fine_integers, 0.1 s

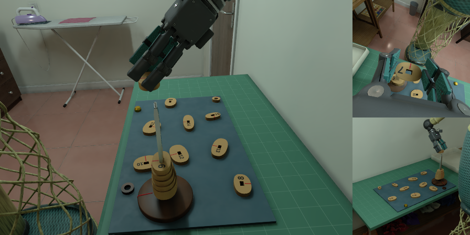R 623 -224 345, -71 -2 -70, -3 100 1, 60. Camera 653 -638 498, 5 84 -54, 99 -9 -5
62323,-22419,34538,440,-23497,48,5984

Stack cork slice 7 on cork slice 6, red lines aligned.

62937,-24480,34191,-405,-23434,-231,5410
